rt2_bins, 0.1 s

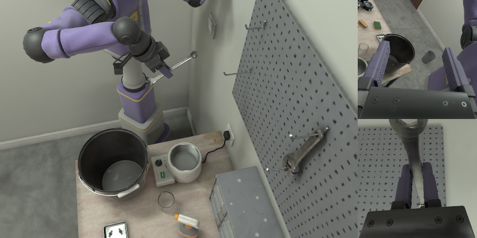R 353 -204 705, 38 32 -87, -75 66 -9, 13. L 267 79 755, 7 -99 -13, -90 -12 42, 68. Camera 669 -641 1321, -28 44 -85, 85 53 0

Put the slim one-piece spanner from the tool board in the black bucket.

0 121 118 113 124 128 132 254 128 128 128 128 128 128 0
